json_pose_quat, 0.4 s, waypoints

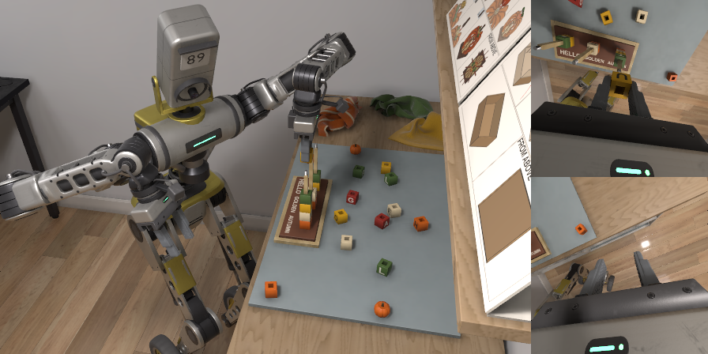R 410 -275 275, 34 16 -93, 42 -91 0, 47. L 360 143 280, -1 0 -100, 59 -81 0, 29. Base. Camera 1155 -653 1027, -62 51 -59, 66 75 -4
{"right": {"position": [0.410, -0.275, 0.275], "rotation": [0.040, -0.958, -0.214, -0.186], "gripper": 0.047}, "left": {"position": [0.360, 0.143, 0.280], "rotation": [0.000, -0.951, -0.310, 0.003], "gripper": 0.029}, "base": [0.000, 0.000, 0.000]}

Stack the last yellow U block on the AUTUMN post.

{"right": {"position": [0.410, -0.275, 0.276]}, "left": {"position": [0.360, 0.142, 0.228], "rotation": [-0.001, -0.951, -0.309, 0.004], "gripper": 0.000}}
